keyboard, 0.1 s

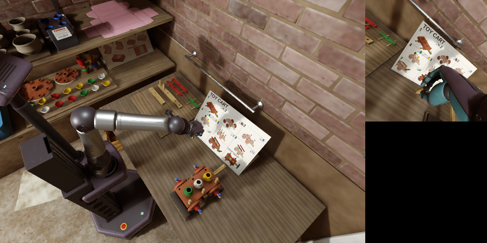R 52 866 543, 1 100 1, 81 -2 59, 5, tips 16 35 124, 24 57 125, 6 53 125, -11 43 56, -22 41 51. Base. Camera 1865, 0 81 59, 100 1 0

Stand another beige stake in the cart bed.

> d8 r4 s22 x5
